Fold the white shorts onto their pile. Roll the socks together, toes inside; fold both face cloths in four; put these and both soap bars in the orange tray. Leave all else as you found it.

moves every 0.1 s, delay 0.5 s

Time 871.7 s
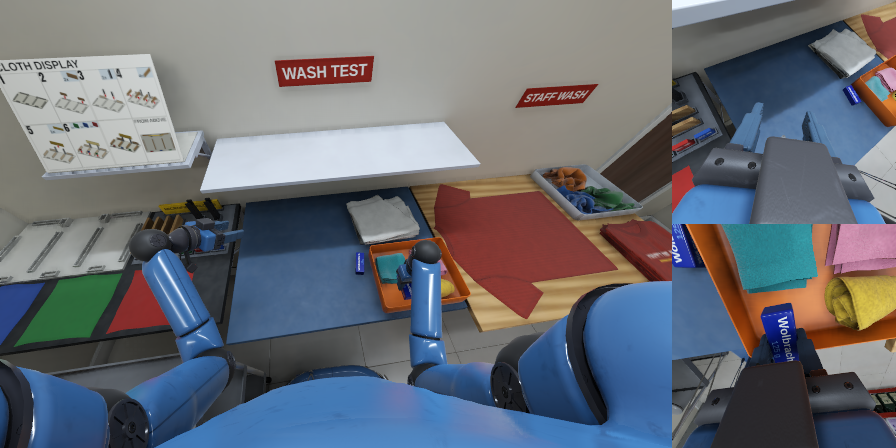C552 R561699332499600499599501513036e549656255 L415648361542562566584500446058e426652264 E494552

R501509500
hold
hold
hold
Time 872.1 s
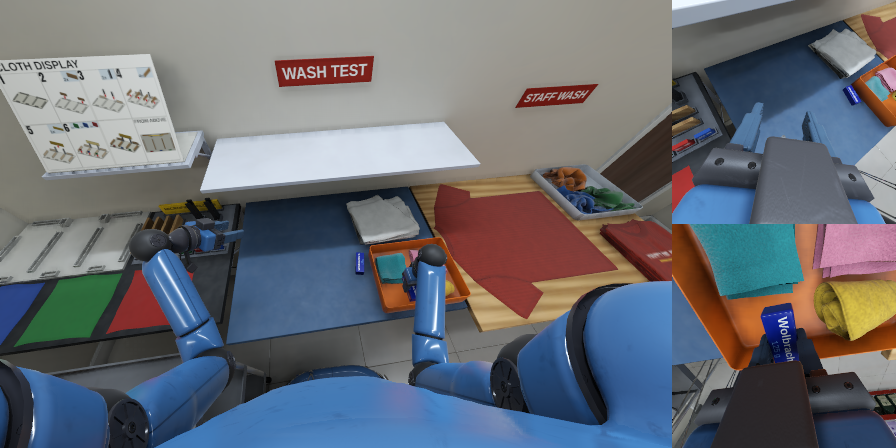C552 R567706333499600499599501513036e549656256 L415648361542562566584500446058e426652264 E494552

R499502499501500499500
R499506499
R500510499
R500513500
R500514499
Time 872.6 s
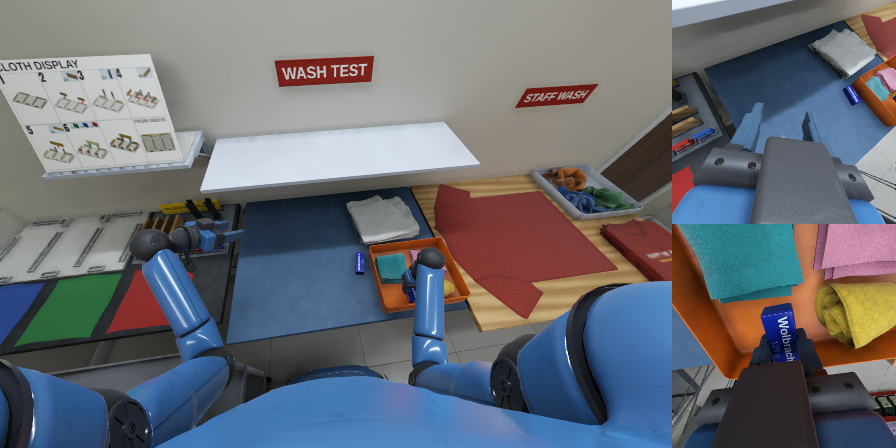C552 R567710333499600499599501513036e549656256 L415648361542562566584500446058e426652264 E494552

R500513500
R500509500
R500505500
R500502500
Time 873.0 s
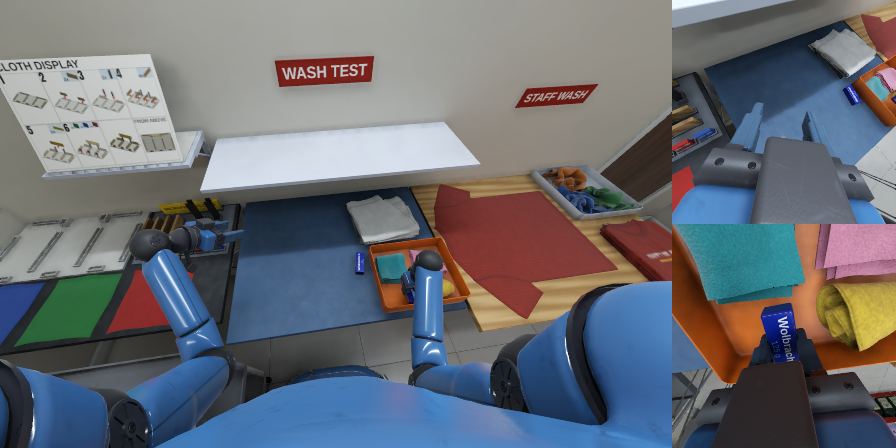C552 R567713333500600500599500513036e549656255 L415648361542562566584500446058e426652264 E494552

hold
hold
hold
R500502500
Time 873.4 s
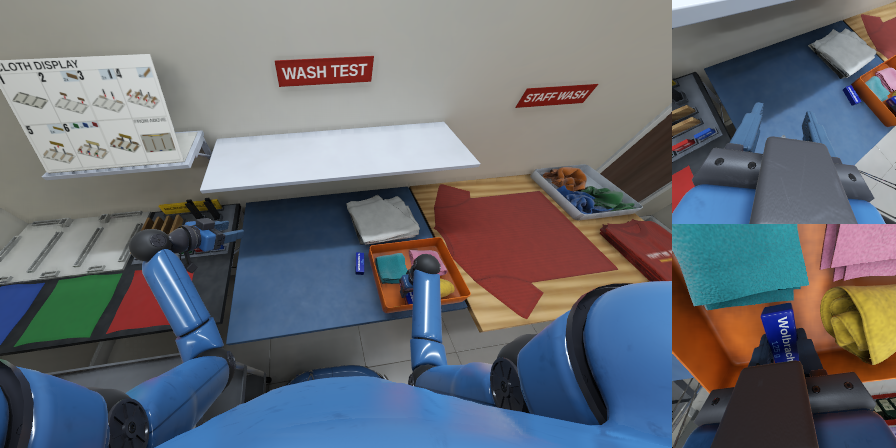C552 R567718333500600500599500513036e549656255 L415648361542562566584500446058e426652264 E494552

R500504500
R500504500
R500502499
R500502499
R500503500
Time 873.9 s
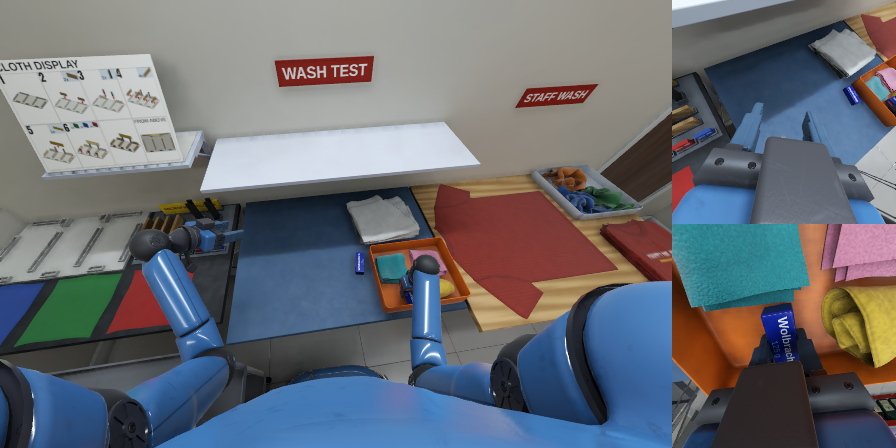C552 R567719333500600500599500513036e549656255 L415648361542562566584500446058e426652264 E494552

R500502500
R500502500
hold
R500500500
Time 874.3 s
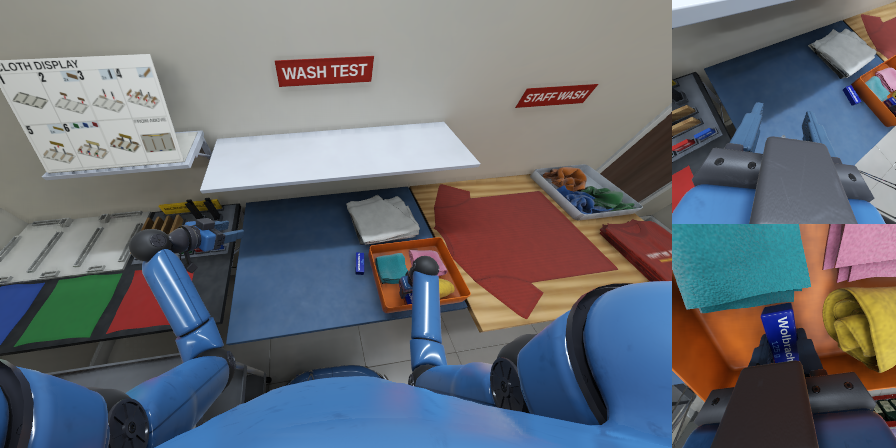C552 R567721333500600500599500513036e549656255 L415648361542562566584500446058e426652264 E494552

hold
hold
hold
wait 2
R500500500500500500511
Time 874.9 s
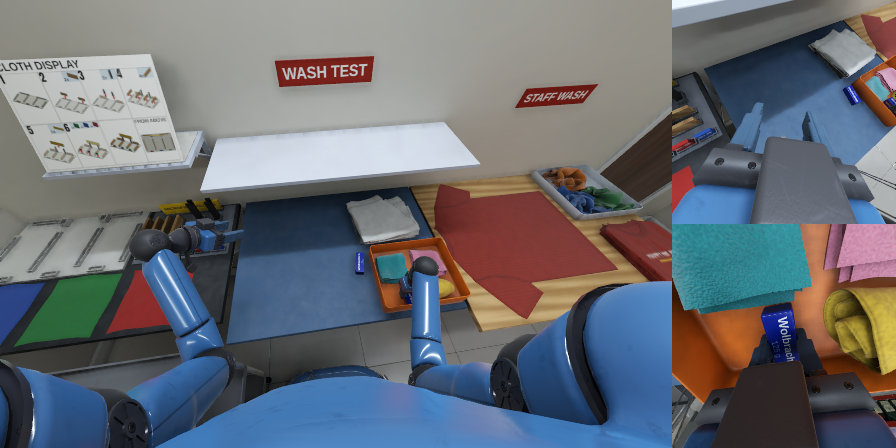C552 R567721333500600500599500513036e549657255 L415648361542562566584500446058e426652264 E494552

hold
hold
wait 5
R500493499
R501486499
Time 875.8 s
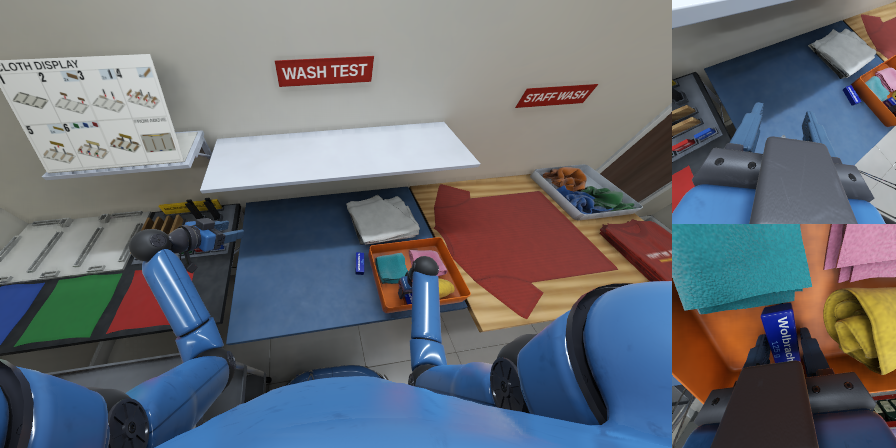C552 R567722333500600500599500513047e549656255 L415648361542562566584500446058e426652264 E494552

R501479499500500501500
R500474500
R497469503500501500500
R494466505
R490471508500501500500
R487479511500502500500
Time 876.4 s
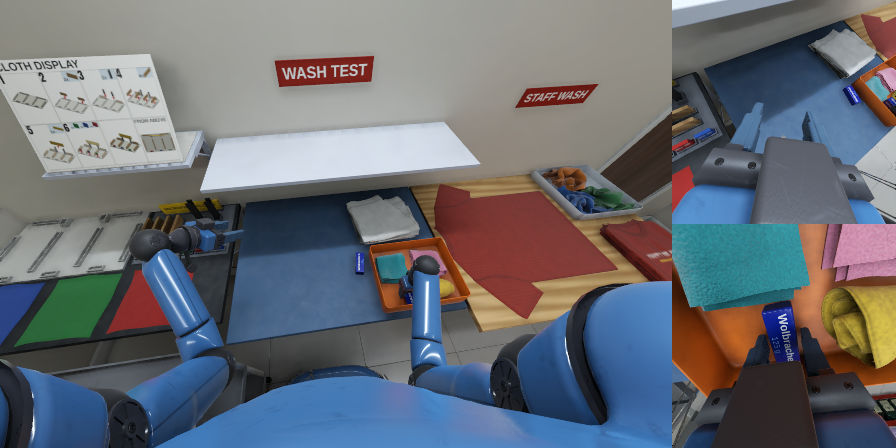C552 R567719333500600500599500513047e549657255 L415648361542562566584500446058e426652264 E494552

R483487513499503500500
R478492516499503501500
R474495518500503501500
R472495520500503500500
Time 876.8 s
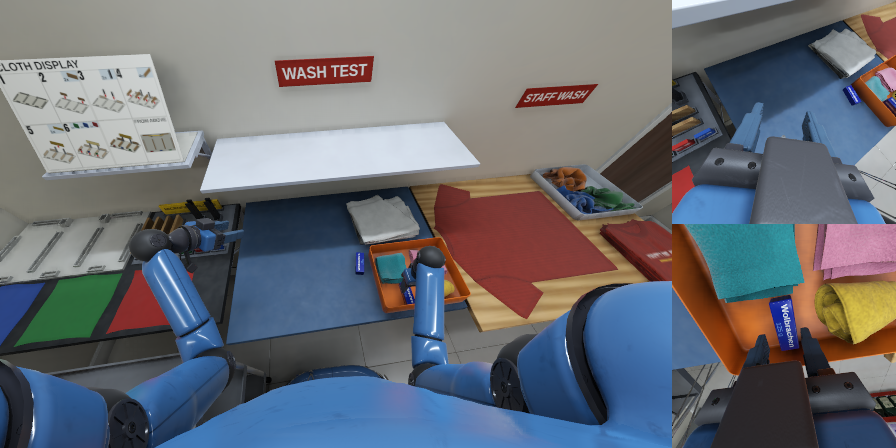C552 R566705334500600501599500512047e549656256 L415648361542562566584500446058e426652264 E494552

R471496521500503500500
R471498521500504500500
R471499521500504500500
R471500521501503501500
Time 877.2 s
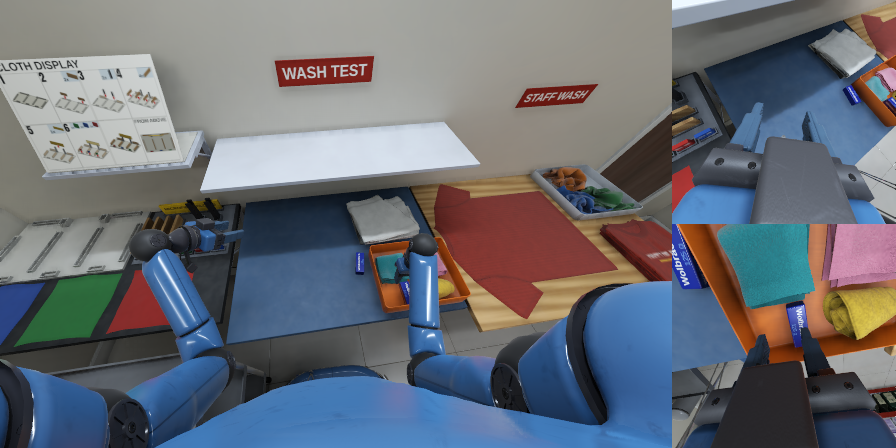C552 R558698340500600500600500508047e549656262 L415648361542562566584500446058e426652264 E494552

R471501521501503501500
R472501521500503500500
R474502520500503500500
R476504519500504501500
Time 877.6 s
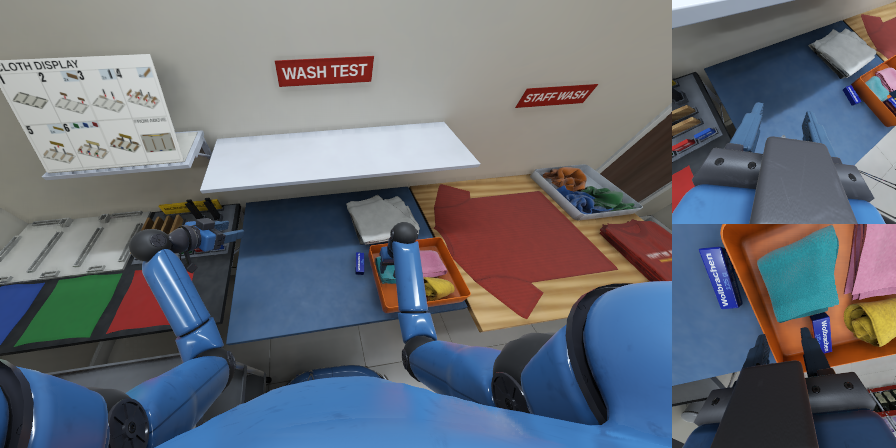C552 R546697349500600500600500503047e548654271 L415648361542562566584500446058e426652264 E494552

R481507516
R487510512501502500500
R492513508
R495514505
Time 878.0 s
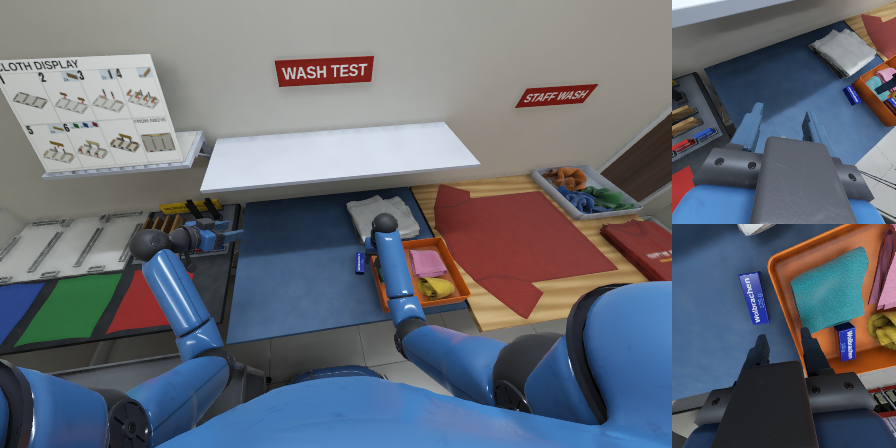C552 R533697359500600500600500498047e544651281 L415648361542562566584500446058e426652264 E494552

R498509502
hold
hold
hold
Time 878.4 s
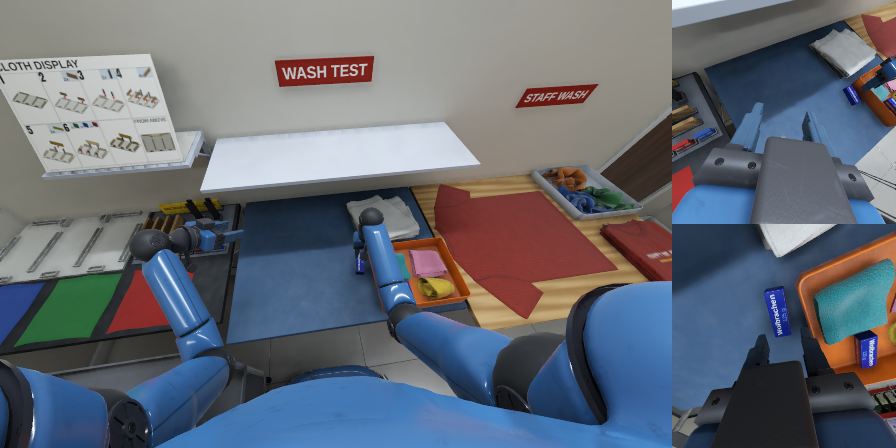C552 R524701366500600500600500493047e540648288 L415648361542562566584500446058e426652264 E494552

hold
hold
hold
hold
R500504500
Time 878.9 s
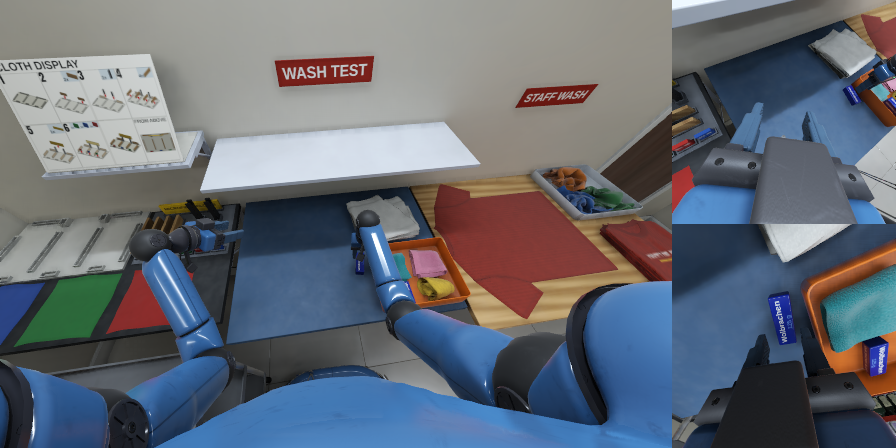C552 R523705367500600501600500493047e540648289 L415648361542562566584500446058e426652264 E494552

R500508500499500500500
R499513500
R499518500
R499520500
R499519500
R500519500
R500519500
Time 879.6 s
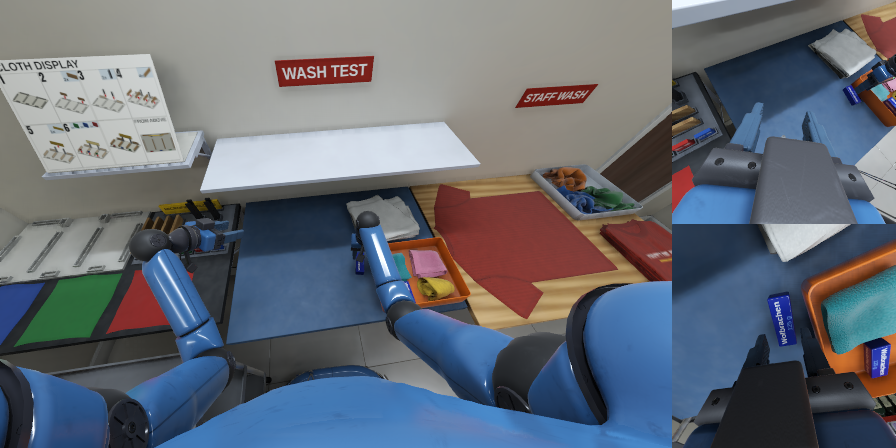C552 R523707367500600500600500493047e540647289 L415648361542562566584500446058e426652264 E494552

R500515500500501500500
R500510500
R500505499
hold
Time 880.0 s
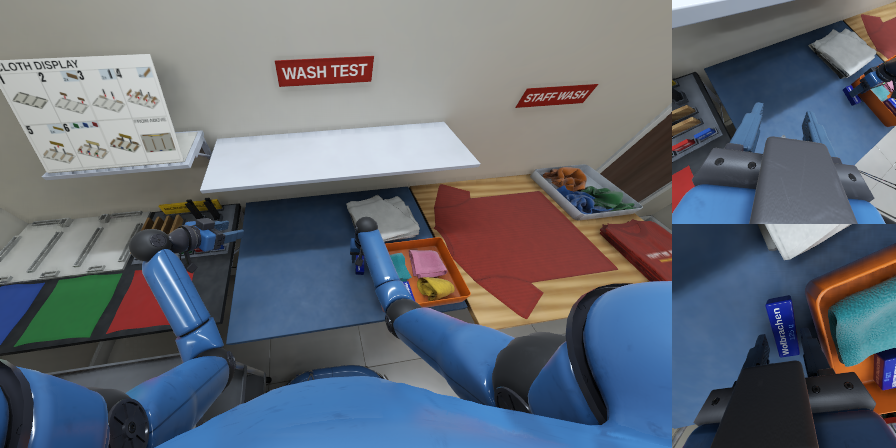C552 R522715367500600499600500493047e539647290 L415648361542562566584500446058e426652264 E494552

hold
hold
R500500500500500500497
hold
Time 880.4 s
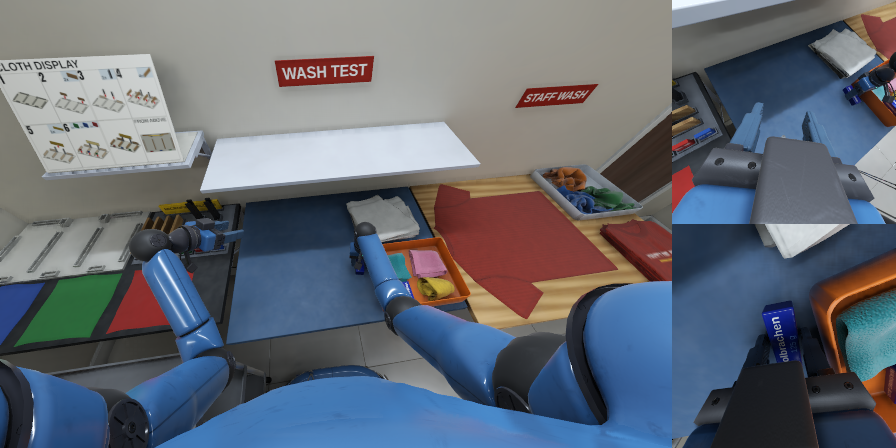C552 R522722367500600499600500492047e539646291 L415648361542562566584500446058e426652264 E494552

hold
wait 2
R500499500500500500497
hold
R500500500500500500497
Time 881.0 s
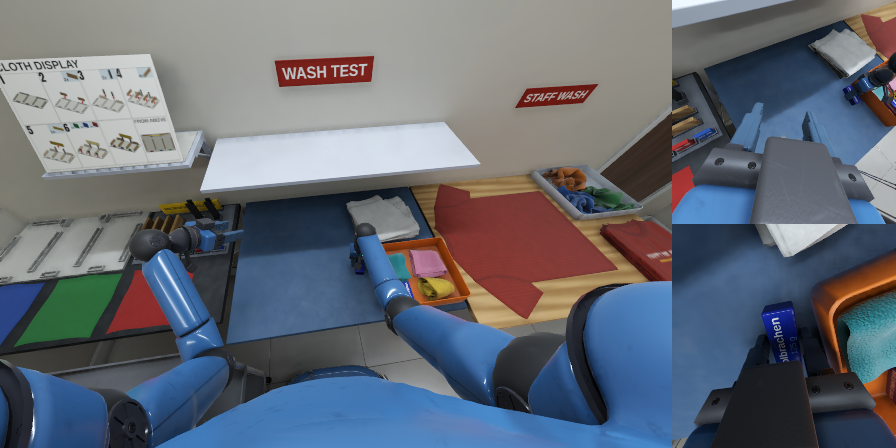C552 R522722367500600500600500492047e539646291 L415648361542562566584500446058e426652264 E494552

hold
R500500500500500500497
hold
R500499500500500500497
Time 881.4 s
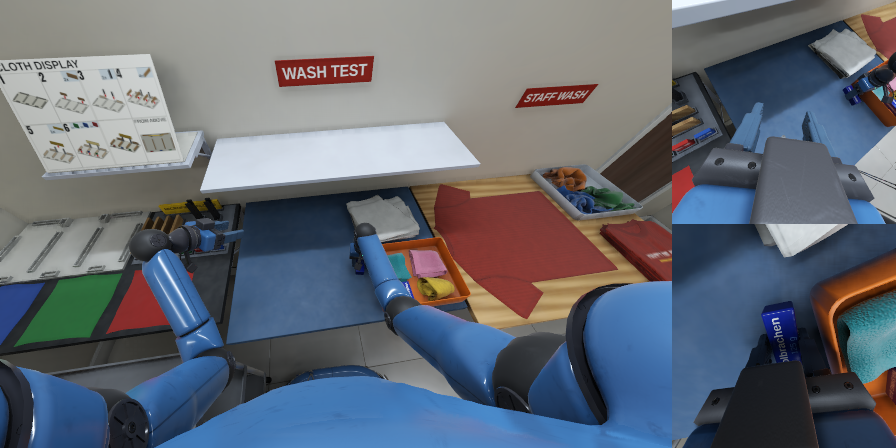C552 R522722367500600499600500492041e539646291 L415648361542562566584500446058e426652264 E494552

hold
hold
hold
hold
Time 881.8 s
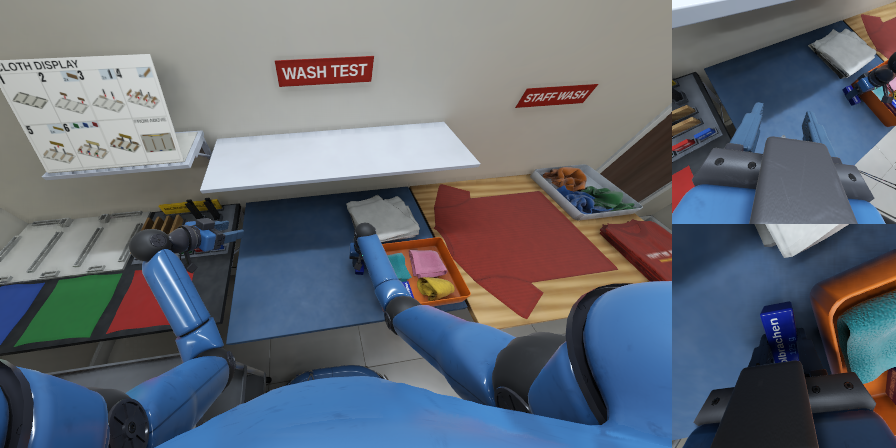C552 R522722367500600499600500492036e539646291 L415648361542562566584500446058e426652264 E494552

R500493499
R499486499
R499479500500499500500
R500474500
R501469498501499500500
R503467496
R506469492500498500500
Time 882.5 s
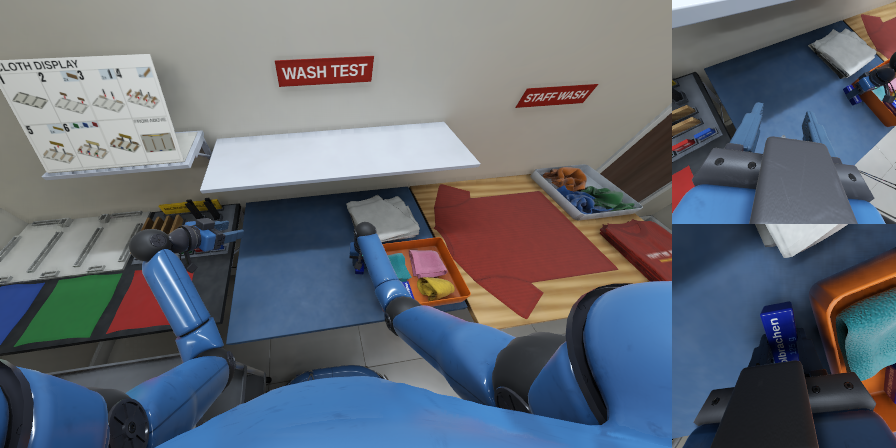C552 R522720367500600500600500492036e539646291 L415648361542562566584500446058e426652264 E494552

R509474489
R512482486499497500500
R514490482499496500500
R517494479500496500500
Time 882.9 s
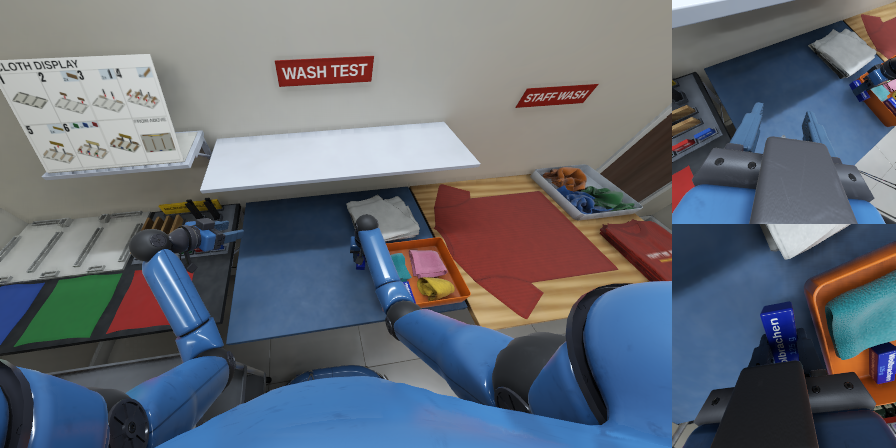C552 R522708367500600500600500493036e540648289 L415648361542562566584500446058e426652264 E494552

R521496475500496500500
R523497473500496500500
R523497473500496500500
R523498474500497500500
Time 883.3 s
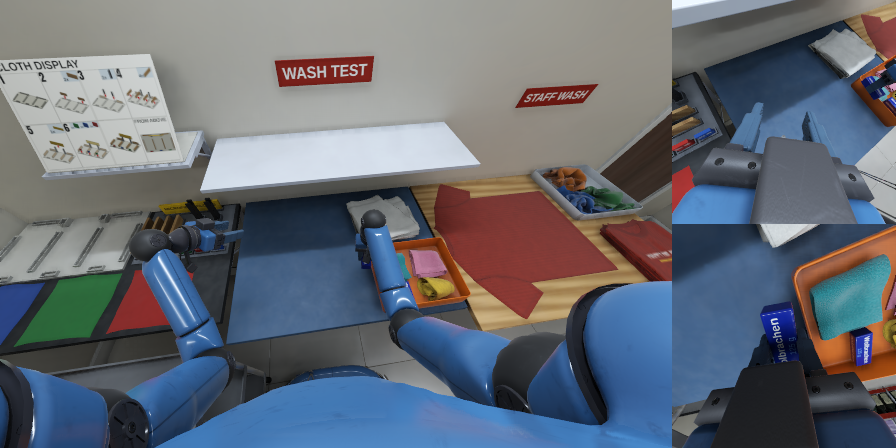C552 R527698361500600500600500497036e541650284 L415648361542562566584500446058e426652264 E494552

R524500475500497499500
R525503474500496499500
R525505475499497500500
R521506479499497500500
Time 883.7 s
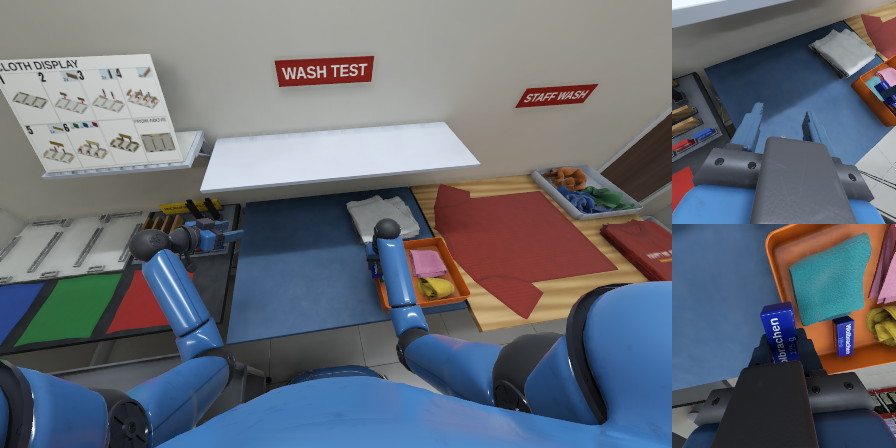C552 R536697350499600500600501504036e545653274 L415648361542562566584500446058e426652264 E494552

R515509484500497500500
R509516490
R505521494500499499500
R503521497
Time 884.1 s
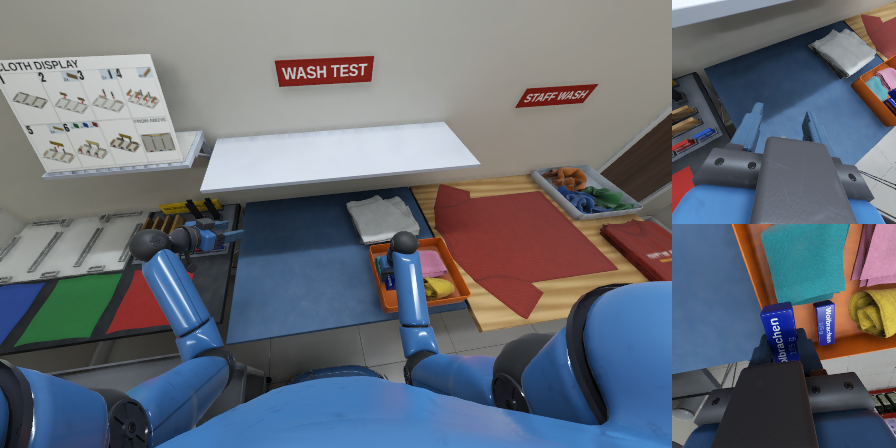C552 R547697338500600500600500509036e548656261 L415648361542562566584500446058e426652264 E494552

R501518499
R500509500
R500502499
hold
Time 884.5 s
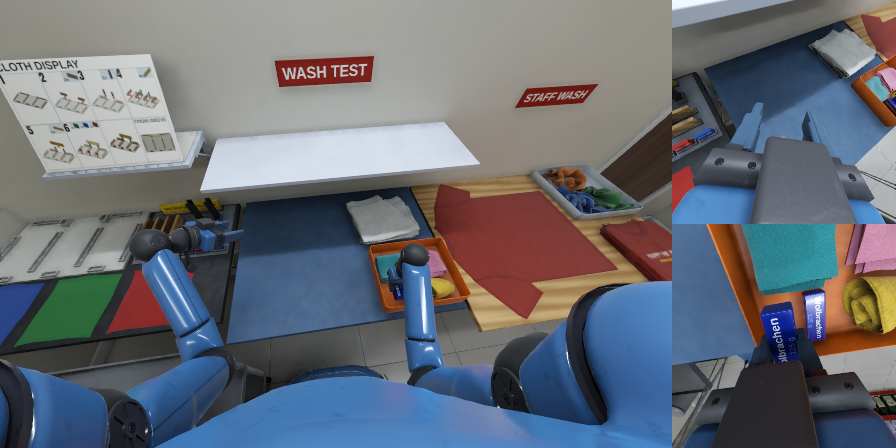C552 R553703332499600500599501512036e548657254 L415648361542562566584500446058e426652264 E494552

hold
R498502500
R498507500
R499511500
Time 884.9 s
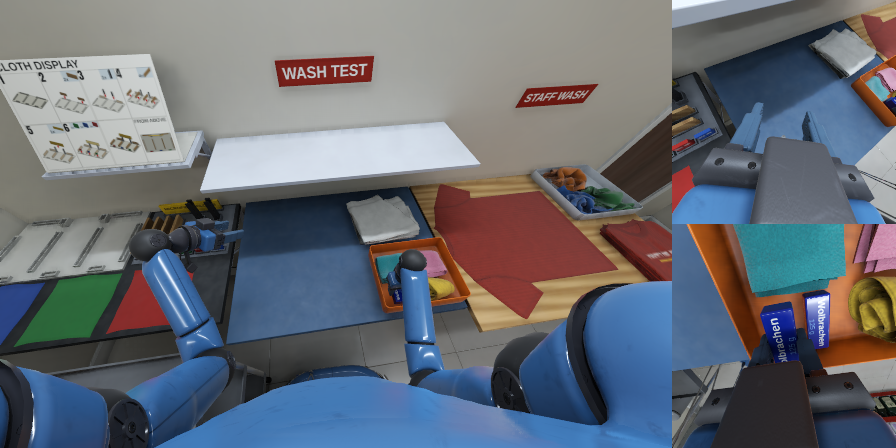C552 R553710332500600500599500513036e548657252 L415648361542562566584500446058e426652264 E494552

R499513500
R499514500
R500512500
R500509499
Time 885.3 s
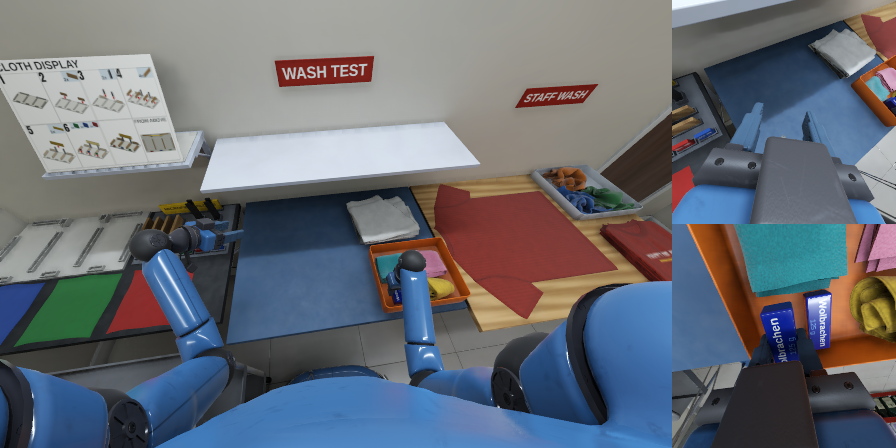C552 R553711332500600500599500513036e548657252 L415648361542562566584500446058e426652264 E494552

R500507500
hold
R500500500
hold
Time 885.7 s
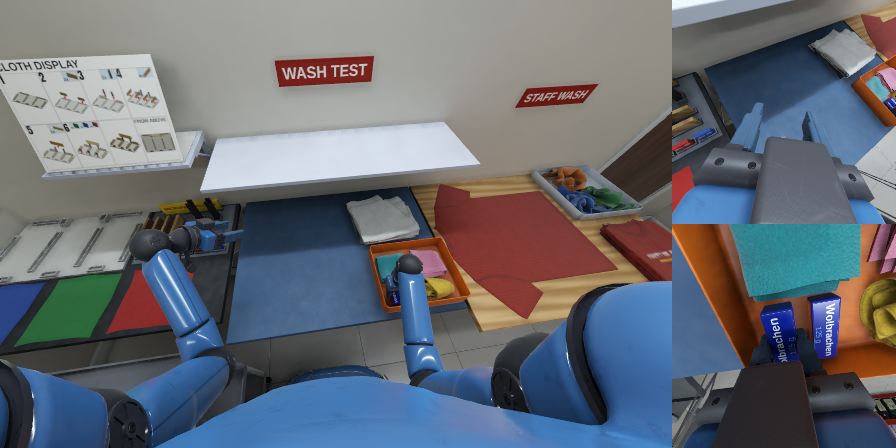C552 R553716332500600500599500513036e548657252 L415648361542562566584500446058e426652264 E494552

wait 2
R501501499
R501502499
R500503500
R500502500
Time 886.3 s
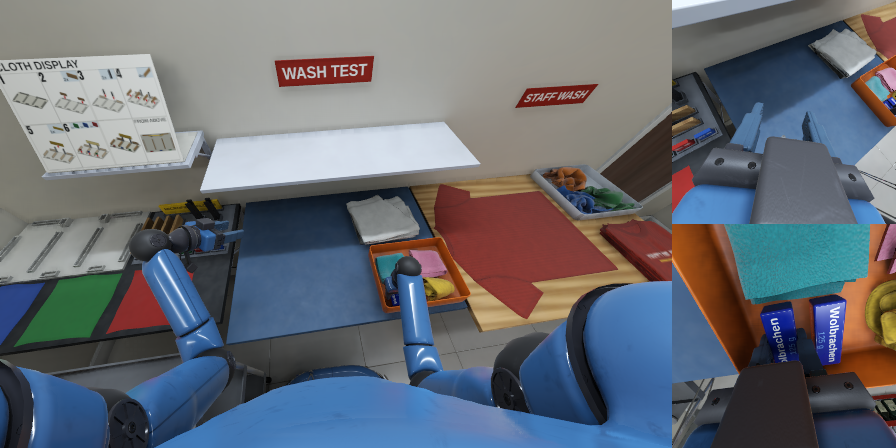C552 R553719331500600500599500513036e548657252 L415648361542562566584500446058e426652264 E494552

R500502500
hold
R500501500
R500501500
hold
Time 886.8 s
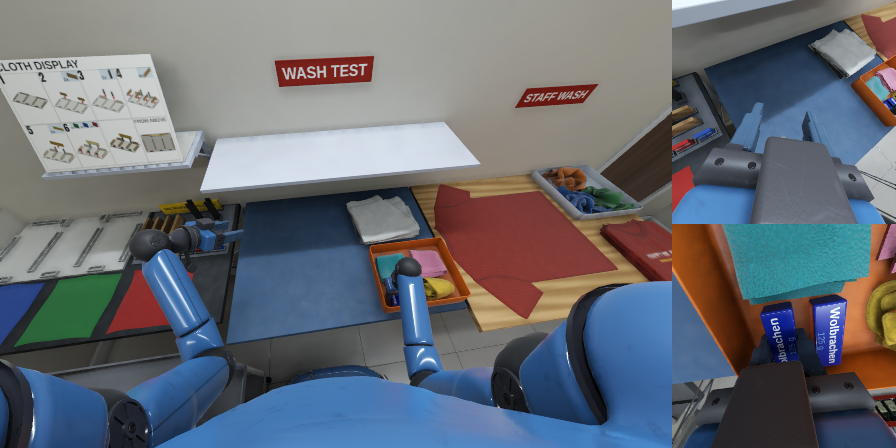C552 R553721331500600500599500513036e548657252 L415648361542562566584500446058e426652264 E494552

hold
R500501500500500500508
hold
hold
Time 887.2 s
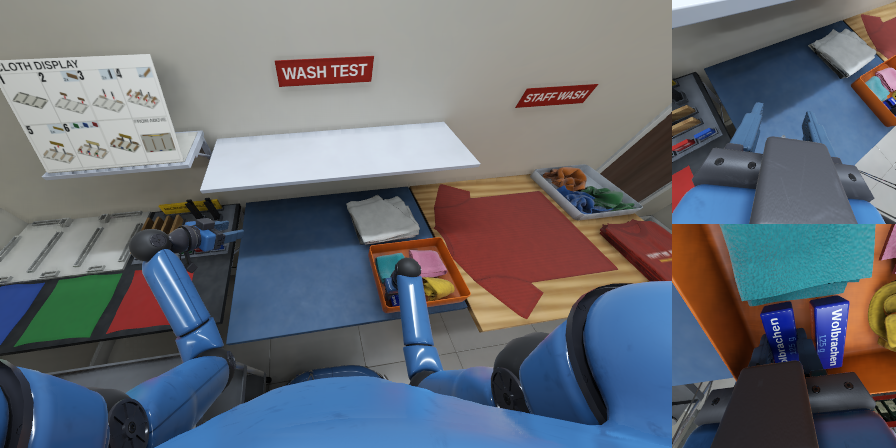C552 R553721331500600500599500513036e548657252 L415648361542562566584500446058e426652264 E494552

hold
hold
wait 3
R500493499
R500486499
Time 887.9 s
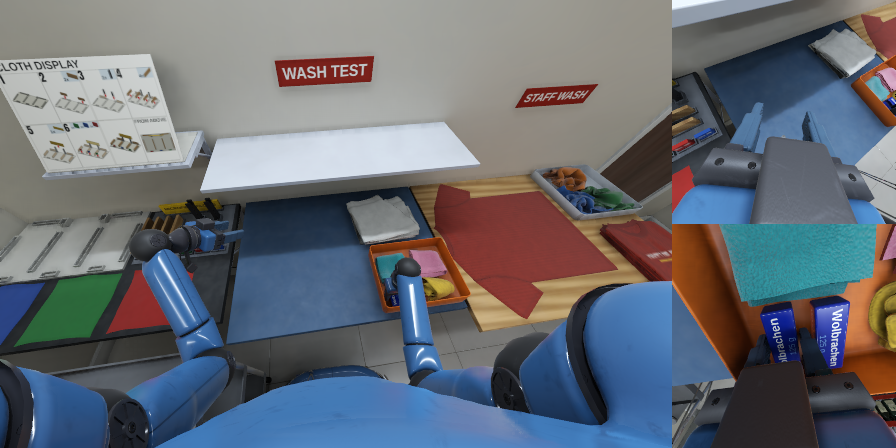C552 R553722331500600500599500513044e548657252 L415648361542562566584500446058e426652264 E494552

R500478500
R500473500500500500503
R500469500
R500466499500500500508
R502467500502501501500
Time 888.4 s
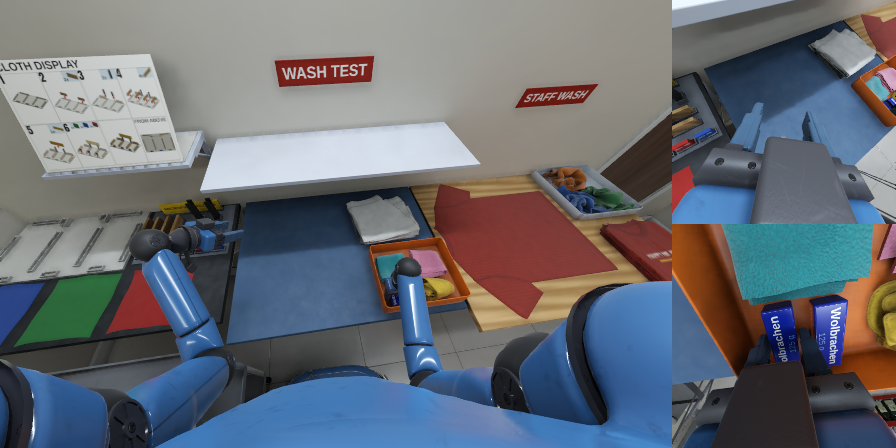C552 R553720331500600500599500513044e548657252 L415648361542562566584500446058e426652264 E494552

R505470500504501501515
R512473499505502500500
R519474499506503500507
R526476499507502501500
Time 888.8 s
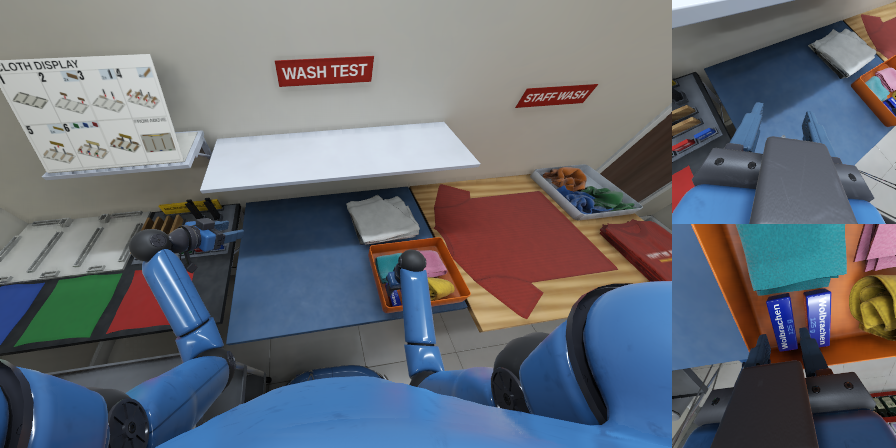C552 R553707331500600500599500513044e548657252 L415648361542562566584500446058e426652264 E494552

R531478498507502501508
R532479498507503500500
R531481499507503500503
R530483500506503500500
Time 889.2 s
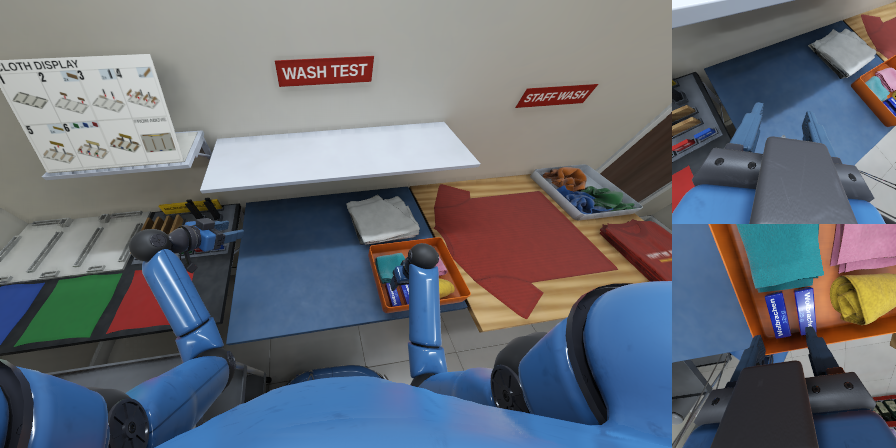C552 R556695331499600506599500511059e548657251 L415648361542562566584500446058e426652264 E494552

R530483500506503500500
R529484500505503499500
R529485499505504499504
R530484500505504500500
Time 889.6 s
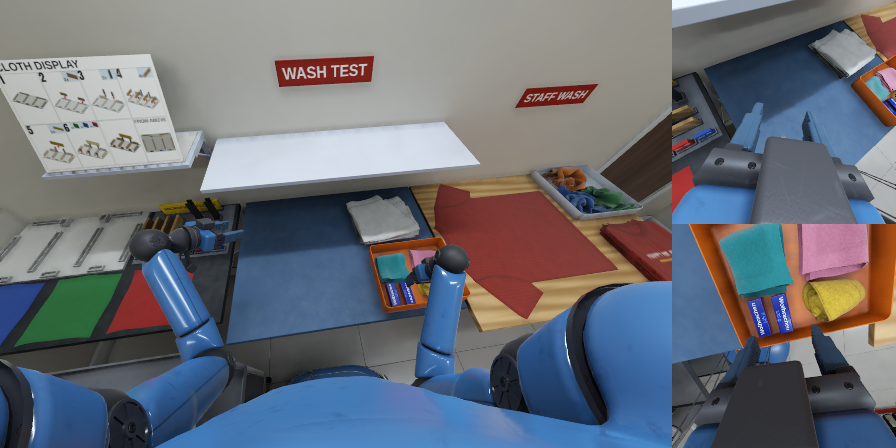C552 R570684330498598518600500506077e548657249 L415648361542562566584500446058e426652264 E494552

R531485500505504500503
R531486500504504499500
R531486500504503499500
R532487500505503499500
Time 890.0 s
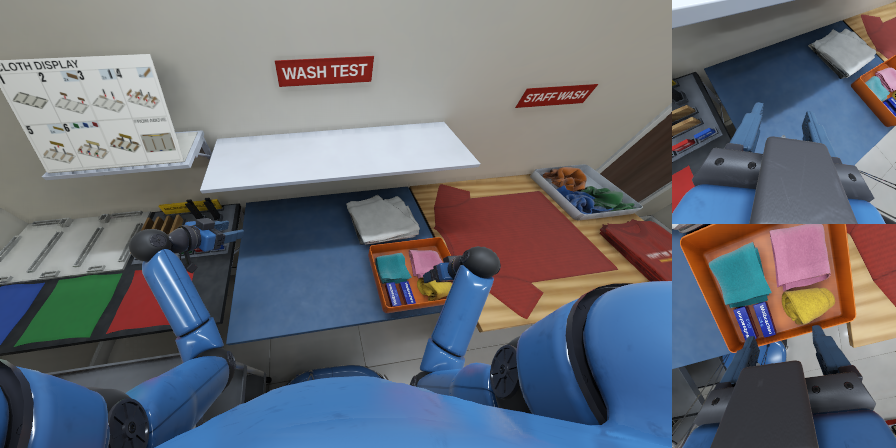C552 R583677330500596527600500502081e549657252 L415648361542562566584500446058e426652264 E494552

R533488500505504499504
R533488501505504500500
R534489501505504500500
R535490501505504499500
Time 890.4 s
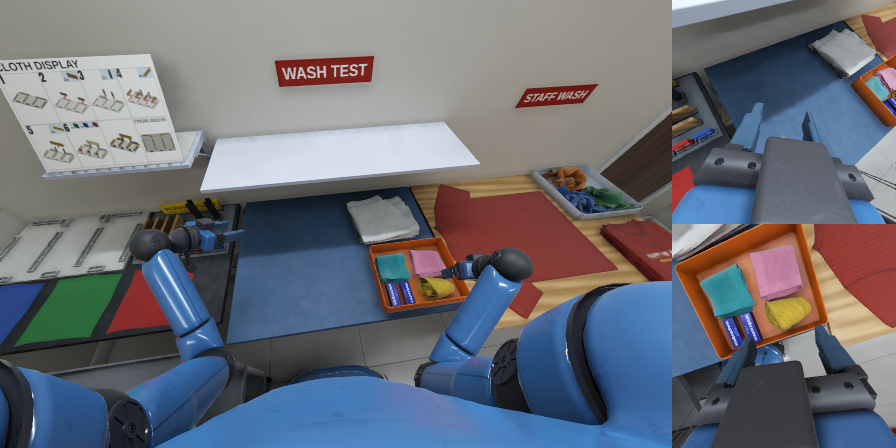C552 R597670330502594534600500496084e553656256 L415648361542562566584500446058e426652264 E494552

R534491501504503499504
R533492501504503500500
R530493501504503500500
R524495500504503499500
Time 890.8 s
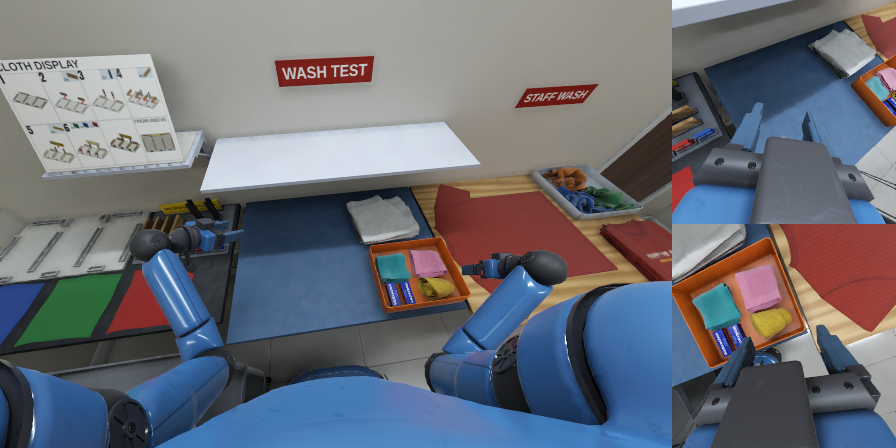C552 R610665330504592540600500491088e559655261 L415648361542562566584500446058e426652264 E494552

R518497501
R510499500501501500500
hold
R499500500
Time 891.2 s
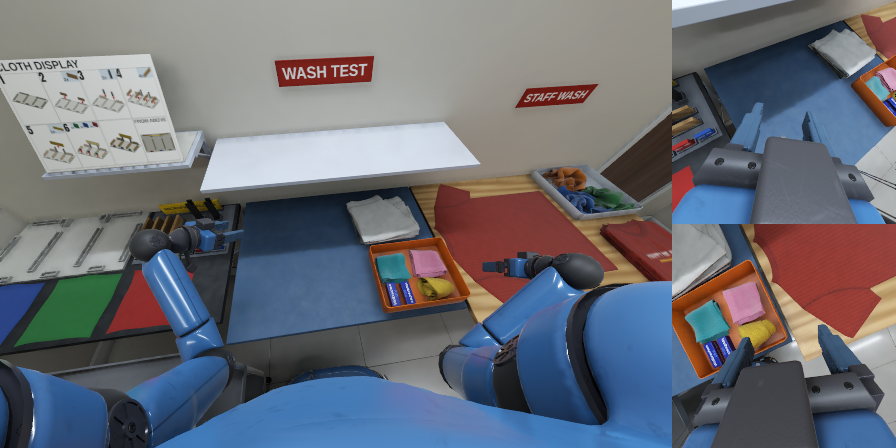C552 R627661330506588547599501485092e568653264 L415648361542562566584500446058e426652264 E494552

hold
hold
hold
hold
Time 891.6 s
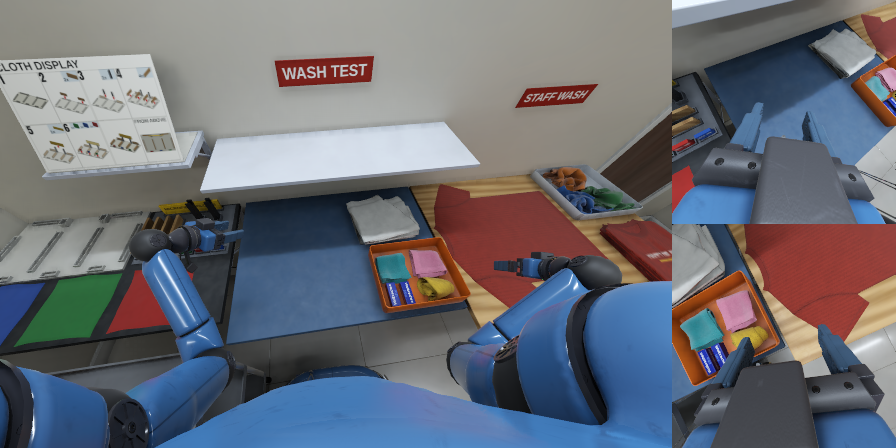C552 R634660331508587549599501483092e572652266 L415648361542562566584500446058e426652264 E494552

hold
hold
hold
hold
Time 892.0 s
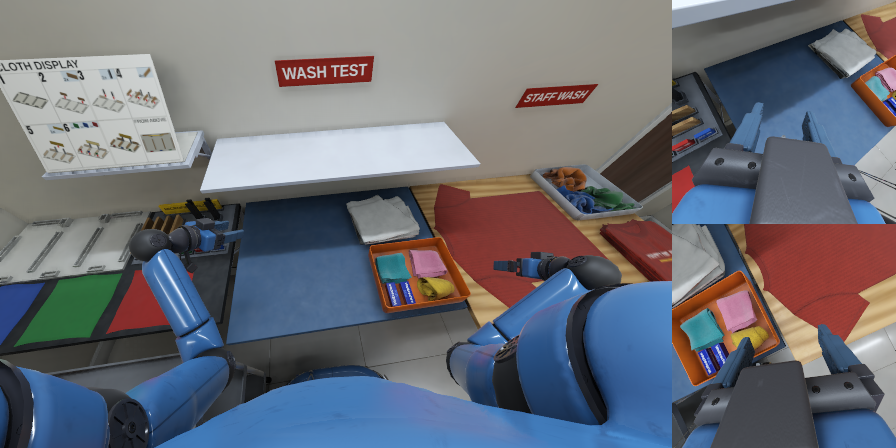C552 R633660331508587549599501483092e572652265 L415648361542562566584500446058e426652264 E494552

hold
hold
hold
hold
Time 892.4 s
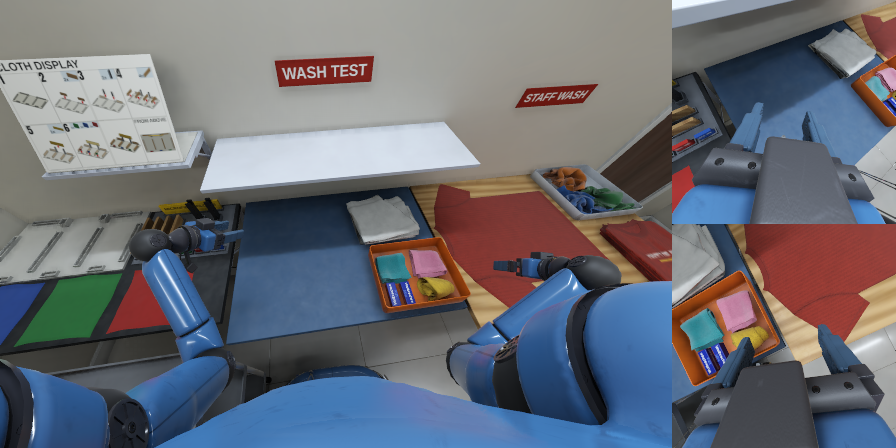C552 R633660331508587549599501483092e572652265 L415648361542562566584500446058e426652264 E494552

hold
hold
hold
hold
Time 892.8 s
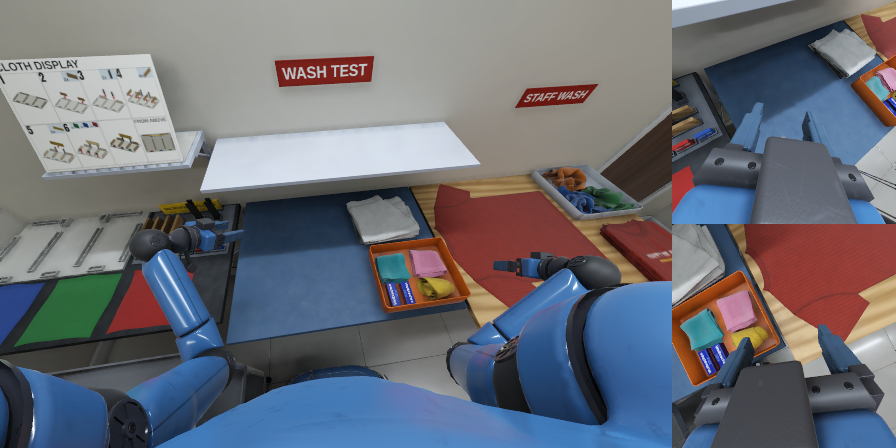C552 R633660331508587549599501483092e572652265 L415648361542562566584500446058e426652264 E494552

done
